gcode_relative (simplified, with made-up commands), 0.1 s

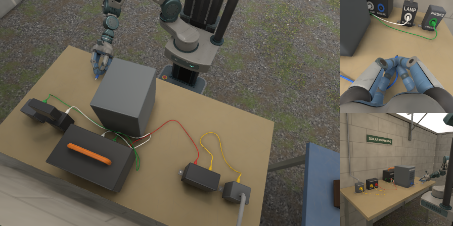R 482 -343 60, 86 13 -50, -18 -83 -53, 1, tips 0 -7 160, 11 0 161, 0 14 156, -14 0 156. Base. Camera 930 205 922, -42 -10 -90, -41 91 9

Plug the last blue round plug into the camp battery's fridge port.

G91 G1 X-7.6 Y-10.3 Z-0.5 A-0.6 B-0.1 C-4.3 S0.0
M100 (thumb) 0.0 1.1 -0.2
M100 (index) -1.0 0.0 -0.2
M100 (middle) 0.0 -1.3 -0.3
M100 (ring) 1.1 0.0 -0.1
